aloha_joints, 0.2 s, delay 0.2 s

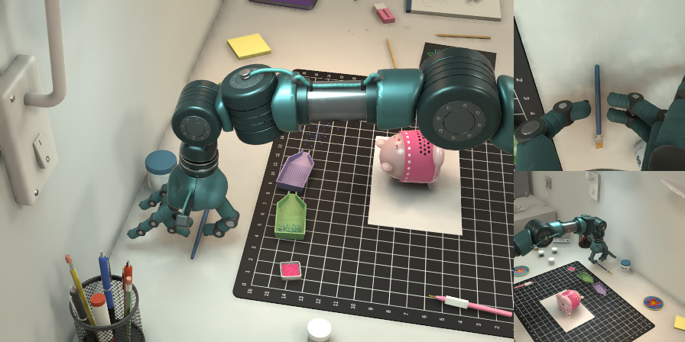R joints 62 67 39 0 70 2, 393 -714 822, 3 -6 -100, 44 -90 7, 18, tips 0 -19 128, 35 99 133, 12 16 130, -12 16 130, -35 99 133. Camera 1070 -116 1741, -62 -43 -66, -58 82 0
[1.089, 1.163, 0.688, -0.001, 1.220, 0.030, 0.14, 0.000, -0.019, 0.128, 0.035, 0.099, 0.133, 0.012, 0.016, 0.130, -0.012, 0.016, 0.130, -0.035, 0.099, 0.133]

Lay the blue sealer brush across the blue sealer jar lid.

[1.085, 1.168, 0.681, 0.004, 1.222, 0.030, 0.13, 0.000, -0.020, 0.128, 0.035, 0.103, 0.129, 0.012, 0.016, 0.131, -0.012, 0.016, 0.131, -0.035, 0.103, 0.129]
